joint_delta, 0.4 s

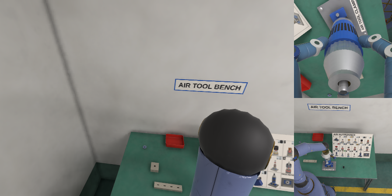R joints 12 9 -49 131 10 44 -168, 227 -275 171, 0 0 -100, -18 98 0, 51, tips 0 -33 146, 31 17 146, -27 17 146. Torso joints 540. Base. Camera 27 125 790, 83 -25 -51, -28 -96 0

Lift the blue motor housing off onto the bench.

R496494498497492507510485t500525490i468481483m530483484 B500500500
